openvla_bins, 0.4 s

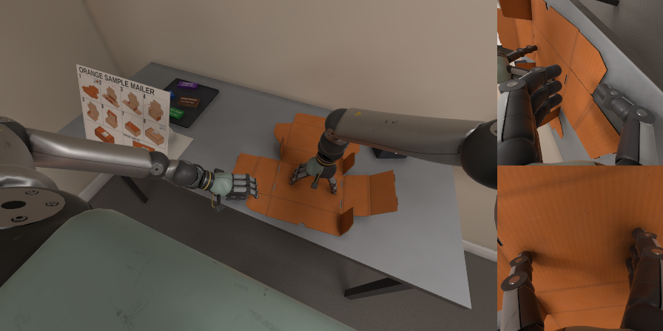R 236 67 780, -1 58 82, -92 -32 22, 126, tips 0 -76 145, 23 74 147, 0 75 146, -23 74 147. L -3 96 733, 79 32 52, -61 48 64, 47, tips 0 32 144, 23 -33 147, 0 -33 147, -23 -33 147. Base. Head 24 54. Camera 690, 0 -58 -81

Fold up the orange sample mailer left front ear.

128 128 128 128 128 128 239 128 128 128 128 128 128 128 126 128 128 128 128 136 130 127 127 128 127 105 128 130 128 128 128 128 128 128 128 128 128 128 128 128 128 128 128
